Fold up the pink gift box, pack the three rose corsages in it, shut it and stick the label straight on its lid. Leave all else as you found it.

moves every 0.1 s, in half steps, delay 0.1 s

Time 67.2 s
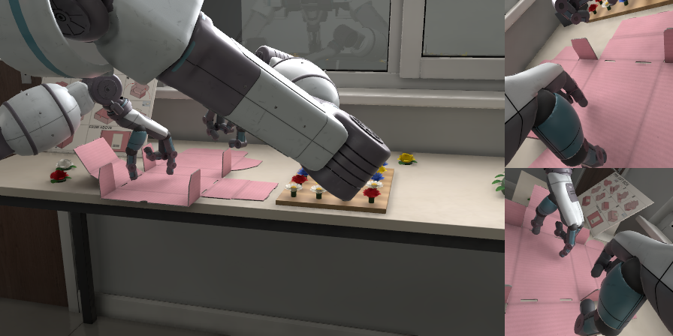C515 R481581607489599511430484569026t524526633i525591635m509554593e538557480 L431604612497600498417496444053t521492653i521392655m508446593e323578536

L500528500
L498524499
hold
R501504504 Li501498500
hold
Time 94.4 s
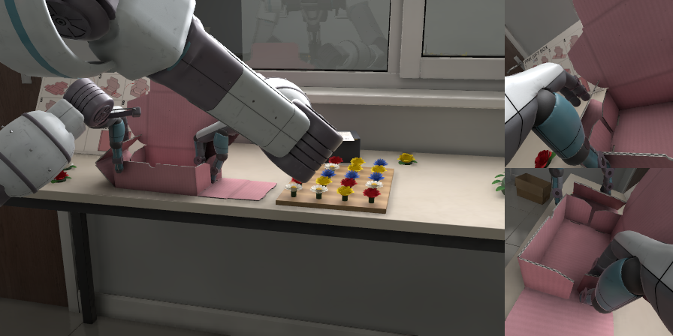C515 R470603610489598483411498546000t524549653i529566656m506565652e522556502 L411588612500592538515538409105t522508653i530381654m506381654e337601501

L482514512490474499500e507490529
L484514512490478499500e516494519
L489514511490480499500e516494519
L487518509488476497500e507490529
L481520509485470496500i500499500m500499500e515490531
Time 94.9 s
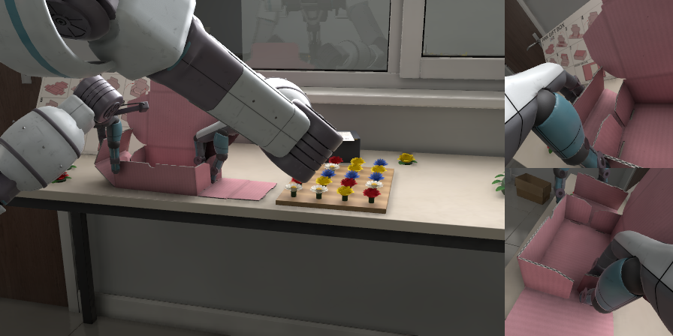C515 R470603610489598483411498546000t524549653i529566656m506565652e522556502 L406589612494595531535531412105t521508653i530381654m506381654e340600506

L484522512481476495500i500498500m500498500e527492522
L496524514479488494500e529494516
L509516513485506500500t501496501
L518506511497520510500
L524498511508530517500t502496501
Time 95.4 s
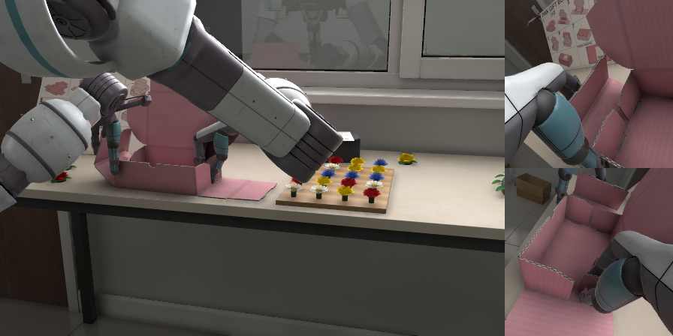C515 R470603610489598483411498546000t524549653i529566656m506565652e522556502 L404592613493598519541520411105t520506653i530379654m506380654e343597512

L527496509509532519500t503497501e476496504
L527498509509530519500e483498502
L527498507507528519500e480494507
L527500507507526520500t504497500
L527500507506522522500
